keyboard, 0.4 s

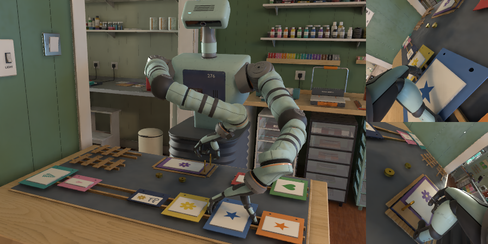R 96 433 1152, -3 100 0, -92 -3 39, 24, tips 13 14 90, 13 65 92, 5 37 62. L 144 472 806, -5 100 -7, 92 2 -39, 81, tips 13 22 97, 18 -101 97, 3 -101 98. Base. Camera 1267, 0 24 97, 100 -2 0

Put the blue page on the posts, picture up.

R> a64 r32 w3 L> index 0 0 -1 middle 0 -2 0
